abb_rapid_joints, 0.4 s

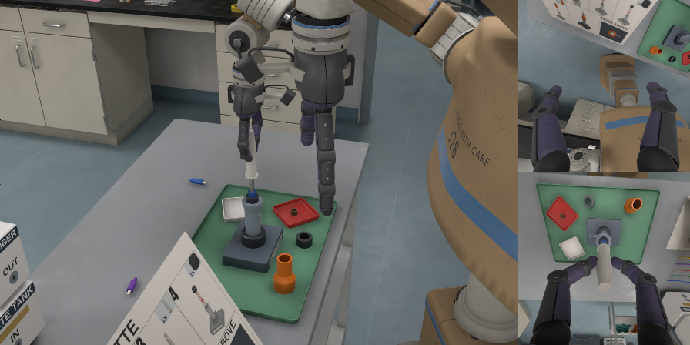R joints 125 25 -123 92 -72 31 85, 426 -252 257, 0 1 -100, 36 93 0, 16, tips 0 -16 145, 0 17 146. L joints 163 -2 -146 79 -59 81 -116, 369 177 481, 0 0 -100, 0 -100 0, 126, tips 0 75 146, 0 -74 147. Torso joints 585. Base. Camera 471 767 848, -5 -85 -53, -100 7 -2
T_ROB_R: MoveAbsJ [125.2,24.7,-122.7,92.3,-71.8,30.6,84.6], vmax, fine, tool0;
T_ROB_R: g_MoveTo 16.3;
T_ROB_R: Set_thumb [0.0,-16.3,145.4];
T_ROB_R: Set_index [0.0,16.6,146.1];
T_ROB_L: MoveAbsJ [162.5,-2.1,-146.4,78.7,-59.1,80.6,-115.9], vmax, fine, tool0;
T_ROB_L: g_MoveTo 126.1;
T_ROB_L: Set_thumb [0.0,74.6,146.0];
T_ROB_L: Set_index [0.0,-74.1,146.5];
Set_torso [585.4];
Set_base [0.0,0.0,0.0];

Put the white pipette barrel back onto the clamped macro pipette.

T_ROB_R: MoveAbsJ [123.9,24.9,-122.8,92.7,-71.0,29.2,85.0], vmax, fine, tool0;
T_ROB_R: g_MoveTo 1.6;
T_ROB_R: Set_thumb [0.0,-3.5,140.4];
T_ROB_R: Set_index [0.0,-2.2,138.0];
